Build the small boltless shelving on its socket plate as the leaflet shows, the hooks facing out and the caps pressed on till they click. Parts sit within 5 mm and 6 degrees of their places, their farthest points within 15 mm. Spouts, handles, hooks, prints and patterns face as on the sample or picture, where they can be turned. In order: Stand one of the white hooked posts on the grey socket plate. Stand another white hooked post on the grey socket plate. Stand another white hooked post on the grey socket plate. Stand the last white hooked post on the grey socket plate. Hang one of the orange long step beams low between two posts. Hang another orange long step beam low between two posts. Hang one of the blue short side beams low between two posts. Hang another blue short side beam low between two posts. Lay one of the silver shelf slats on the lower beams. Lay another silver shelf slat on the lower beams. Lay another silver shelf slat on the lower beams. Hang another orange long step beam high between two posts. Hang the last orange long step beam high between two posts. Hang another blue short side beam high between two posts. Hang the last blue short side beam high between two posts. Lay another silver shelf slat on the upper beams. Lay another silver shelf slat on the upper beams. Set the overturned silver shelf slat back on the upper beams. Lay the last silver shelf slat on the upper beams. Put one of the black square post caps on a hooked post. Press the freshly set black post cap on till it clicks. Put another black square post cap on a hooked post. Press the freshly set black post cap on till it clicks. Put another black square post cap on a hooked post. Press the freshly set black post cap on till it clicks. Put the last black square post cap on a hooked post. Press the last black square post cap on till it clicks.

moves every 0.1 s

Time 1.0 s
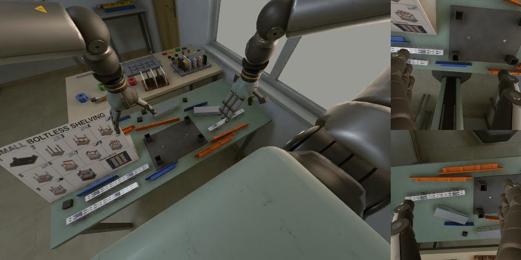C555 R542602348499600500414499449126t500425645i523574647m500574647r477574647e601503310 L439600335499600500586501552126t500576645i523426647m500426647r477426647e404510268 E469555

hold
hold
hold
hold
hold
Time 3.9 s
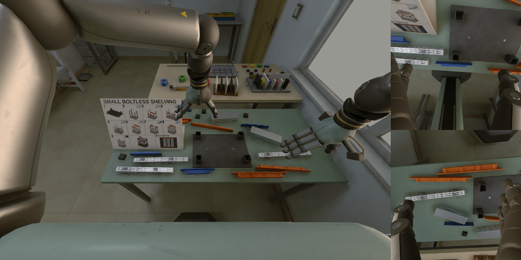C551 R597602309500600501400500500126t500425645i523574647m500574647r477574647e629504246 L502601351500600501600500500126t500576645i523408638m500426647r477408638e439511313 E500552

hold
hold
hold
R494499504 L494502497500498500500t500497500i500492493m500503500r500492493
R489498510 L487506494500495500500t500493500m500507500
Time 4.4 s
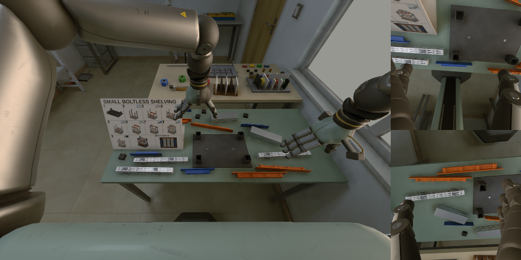C551 R596602310500600501400500500126t500425645i523574647m500574647r477574647e628504247 L501602351500600501600500501126t500575645i523404635m500427647r477404635e438511313 E500552

R486492516 L475512492500490500500t500490500m500510500
R485484520 L464517488500485500500t500489500m500510500
R487473522 L455522485500481500500t500490500m500510500
R492464521 L449525482500479500500t500492500m500511500
R496465518 L448526481500478500500t500494500m500511500
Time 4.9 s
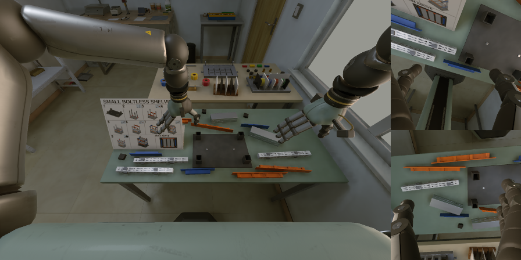C551 R590592320500600500400500500126t500425645i523574647m500574647r477574647e621495254 L482612344500600500596500530101t500561646i523400632m500442647r477400632e418518313 E500552

R498470515 L448526481500477500500t500494500m500511500
R501478512 L448527482500477500500t500494499m500511500e454517487
R503485508 L448526482500478500500t500493499m500511500e456516483
R502492504499500500500 L448526482500478500500t500492499m500511500e457518480
L448526482500478500500t500492500m500505500
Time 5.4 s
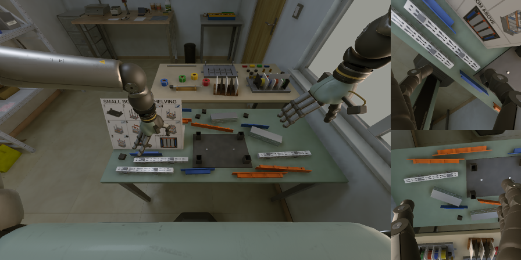C551 R591581327500600500400500500126t500425645i523574647m500574647r477574647e615490256 L453627335500600501574499567077t500552645i523400632m500458647r477400632e392527305 E500552

L447527482500478500500t500491500m500505500
R500499498 L447526483500478501500t500491500
L448526483499478501500t500491500
L448526482499478500500t500502500m500503500e467518466
L448527482500477500500t500497500i500499499m500509499r500499499
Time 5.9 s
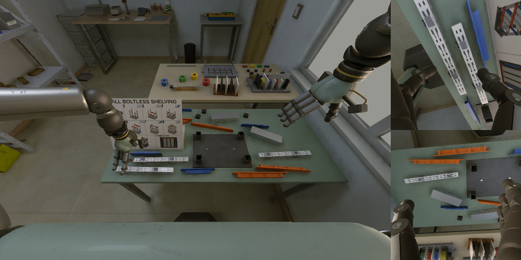C551 R591581327500600500400500500126t500425645i523574647m500574647r477574647e615490256 L425642327501600500540500592062t500542645i523400631m500463647r477400631e371539288 E500552

L449526482501477501500i500497498m500501500r500497498e472526461
L454523484500480501500t500495500
L458521486500483500500t500499500m500497500
L470518490500488500500t500497500m500498500
L482516493500492501500e494511489
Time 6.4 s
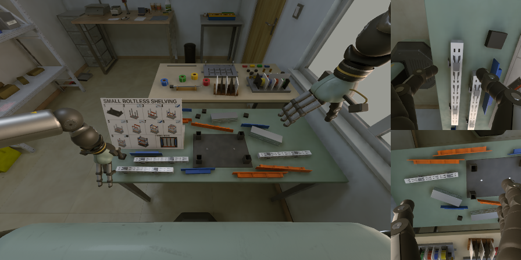C551 R591580327500600500400500500126t500425645i523574647m500574647r477574647e616490256 L401654319501600500506500600058t500541645i523398629m500465647r477398629e359549269 E500552

L492514497m500499500e498510498
L498512498500498500500
L501507499
hold
hold
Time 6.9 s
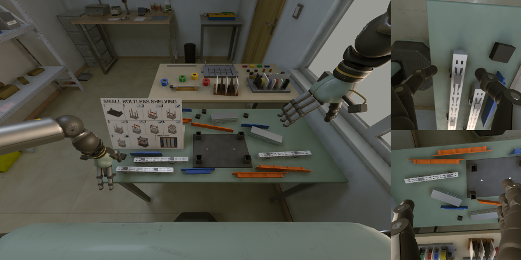C551 R591581327500600500400500500126t500425645i523574647m500574647r477574647e615490256 L399660319500600500502500600057t500539645i523398629m500464647r477397629e359552268 E500552

L500499500
hold
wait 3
R501499498 L501499498
L501498498
hold
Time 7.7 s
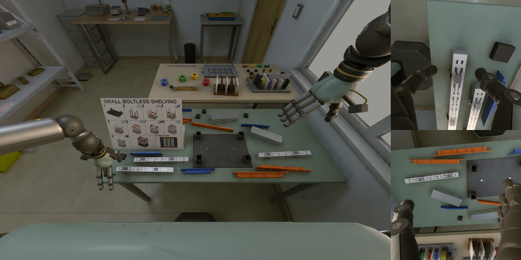C551 R591581327500600500400500500126t500425645i523574647m500574647r477574647e615490256 L399660318500600500502500600057t500539645i523398629m500464647r477397629e359552268 E500552

hold
hold
L500505502501501500500t500496500m500504500
L501512505t500493500m500507500
L501516503t500490500m500510500
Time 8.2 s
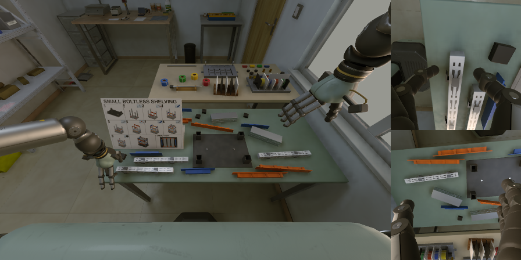C551 R591581327500600500400500500126t500425645i523574647m500574647r477574647e615490256 L399664320501600501503499600050t500535645i523397629m500468647r477397629e359553270 E500552

L500517500t500488500m500511500
L500515499t500488500m500512500
L500511499t500487500m500512500e501510501
L500506499t500498499m500502499e500509499
R500500498 L500503498t500494498i500502502m500508497r500502502e501502502
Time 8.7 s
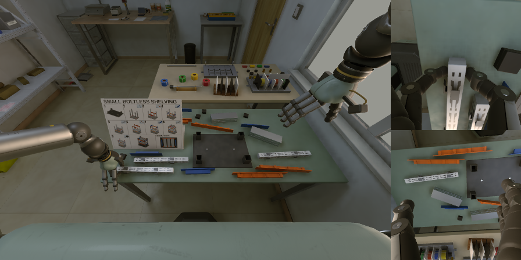C551 R591581327500600500400500500126t500425645i523574647m500574647r477574647e616490256 L399670320501600501503499600024t500522645i523398629m500481646r477397629e360557271 E500552

Lt500491497i500506505m500513495r500506505
Lt500488496m500517494
R501499499 Li500506505m500515495r500506505
Li500506505r500506505
Li500506505r500506505
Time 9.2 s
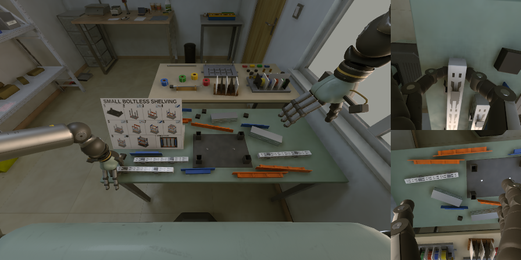C551 R591581327500600500400500500126t500425645i523574647m500574647r477574647e616490256 L399670320501600501503499600020t500521644i523405636m500483646r477405636e360556272 E500552

Li500507505r500507505
hold
hold
L501493500i500503502r500504502
L503484500i500504502r500504502
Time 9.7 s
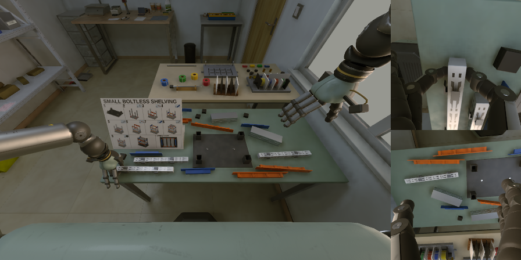C551 R591581327500600500400500500126t500425645i523574647m500574647r477574647e616490256 L399669320501600501503499600020t500521644i523412640m500483646r477413641e360556271 E500552

L506472500501500500500
L508462499r500505502
L511455499i500503502r500505502
L515454499i500504502r500505502
L521452500r500504502
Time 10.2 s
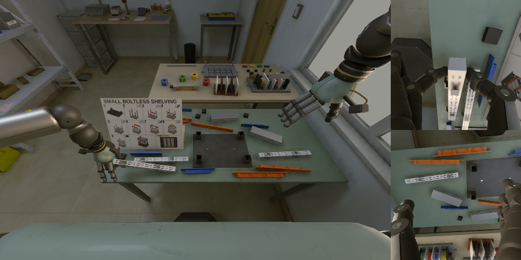C551 R591581327500600500400500500126t500425645i523574647m500574647r477574647e616490256 L405647320500600502503498600020t500521644i523418644m500483646r477420644e359551268 E500552

L526451500e507481513
L531451499e510470518
L535453499i500502501e514460521
L538456499e520455523
L541459499e524457524
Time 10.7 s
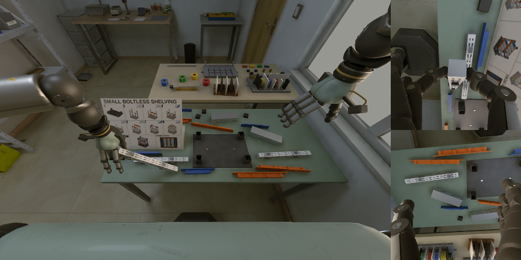C551 R591581327500600499400500500126t500425645i523574647m500574647r477574647e616490256 L423622320500600502503498600020t500521644i523420645m500483646r477422645e365534277 E500552

L543463498e527462524
L545468498e531462523
L546473498e534465523
L546478499e534475524
L547482499e535480524
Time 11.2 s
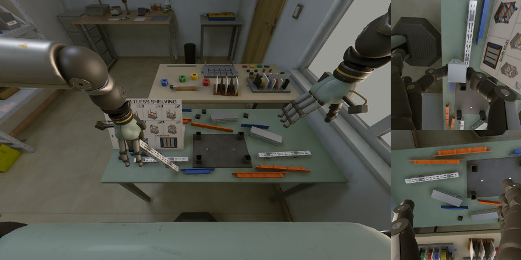C551 R591581327500600500400500500126t500425645i523574647m500574647r477574647e615490256 L448607319500600502503498600020t500521644i523421645m500483646r477422645e381515289 E500552

L546486498e536484523
L545489498e537487522
L541492499e534491519
L529494499e524494512
L518496499
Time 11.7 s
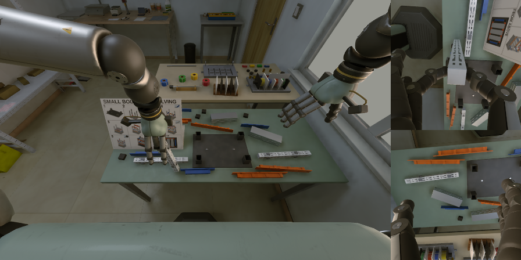C551 R591581326500600499400500500126t500425645i523574647m500574647r477574647e615490256 L469603318500600502503498600020t500521644i523421645m500483646r477422645e399508299 E500552

L507498498
L502498499
hold
L499499499
hold
hold
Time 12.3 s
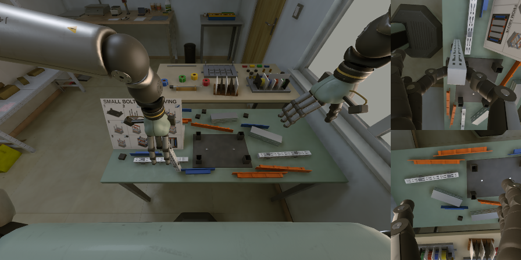C551 R591581327500600500400500500126t500425645i523574647m500574647r477574647e615490256 L470603318500600502503498600020t500521644i523421645m500483646r477422645e401507300 E500552

L499499499500499500500
hold
L500495499t500481493i500498499m500528487r500497498
L500490499501501500500t500470485i500497498m500542473r500496498
L500483500t500466481i500499499m500547466r500498499
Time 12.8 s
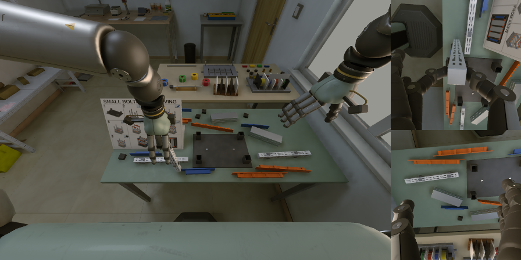C551 R591581327500600499400500500126t500425645i523574647m500574647r477574647e615490256 L470601318500600502502498600019t500520644i523420644m500484646r477420644e402506300 E500552

L500478500t500466481i500501500r500501500
L504479500i500502501r500502501
L510484501500500501500i500502501m500547466r500502501e514487498
L520486505500500502500e528479499
L531484508500499503500e540479502
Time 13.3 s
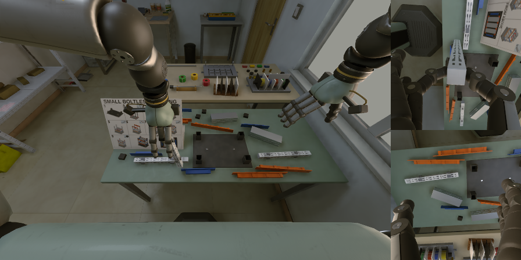C551 R591581327500600500400500500126t500425645i523574647m500574647r477574647e616490256 L475592320499600502503498600018t500519644i523421645m500484645r477421644e408499297 E500552

L541482510500499503500e548484505
L546482511500500502500e553488506
L550483511500500502500
L551486509500499501500
L548489508
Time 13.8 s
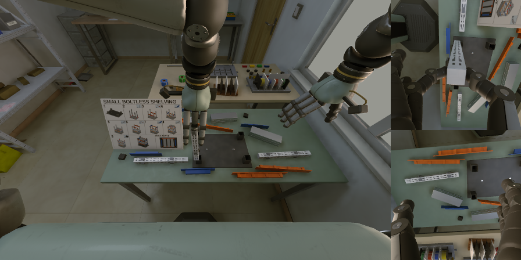C551 R591581327500600500400500500126t500425645i523574647m500574647r477574647e615490256 L501583326494600501501499600018t500519644i523421645m500484645r477421645e436493300 E500552

L542492507501499500500e548495494
L532495505e540493489
L520496502
L510497500
L503498500
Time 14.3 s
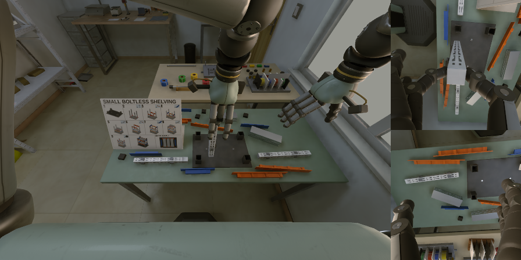C551 R591581327500600500400500500126t500425645i523574647m500574647r477574647e614490256 L516581329493600502501498600018t500519644i523421645m500484645r477422645e452491297 E500552

hold
hold
L499498499500500500500
hold
hold
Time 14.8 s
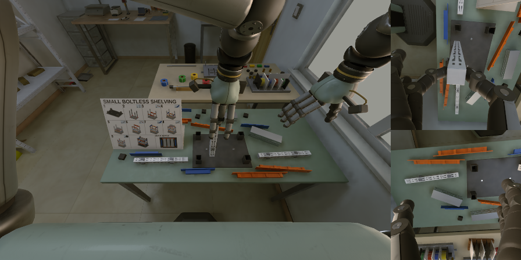C551 R591581327500600500400500500126t500425645i523574647m500574647r477574647e615490256 L517581329493600502501499600018t500519644i523421645m500484645r477422645e453491297 E500552

hold
hold
L497499498
hold
hold
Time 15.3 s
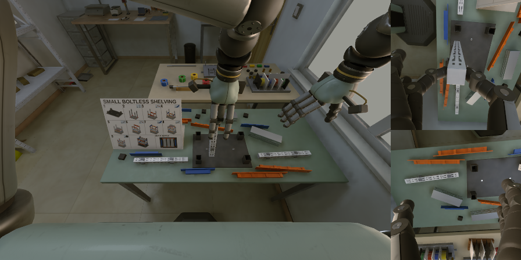C551 R591581327500600500400500500126t500425645i523574647m500574647r477574647e615490256 L516581329493600502501499600018t500519644i523421645m500484645r477422645e452491297 E500552

hold
B500497500
B500488500
B500475500
B500462500
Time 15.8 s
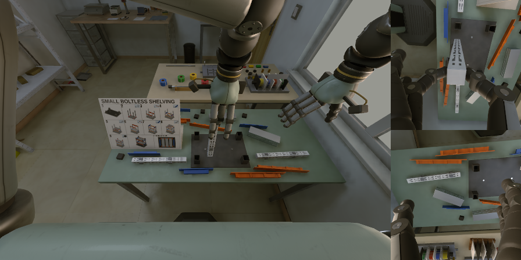C551 R592581326500600500400500500126t500425645i523574647m500574647r477574647e617490256 L517581329494600502501499600018t500519644i523421645m500484645r477422645e455491297 E500552

B500453500
B500448500
B500450500
L497498499 B500456500
B500465500
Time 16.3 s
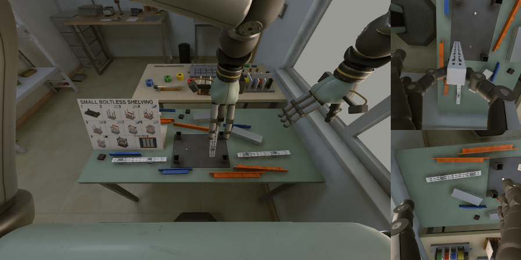C551 R591582327499600500400499500126t500425645i523574647m500574647r477574647e613490256 L516581328493600501501499600018t500519644i523421645m500484645r477422645e451491297 E500552

B500478500
B500491500
hold
hold
hold
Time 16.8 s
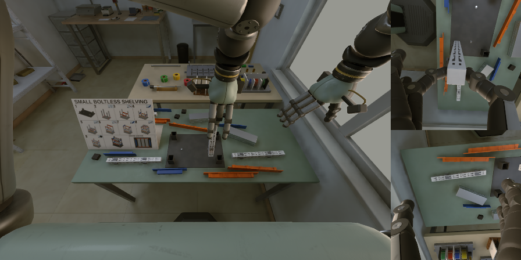C551 R590581326500600499400500500126t500425645i523574647m500574647r477574647e615490256 L516581329494600502501499600018t500519644i523421645m500484645r477422645e452491297 E500552

hold
hold
hold
hold
hold
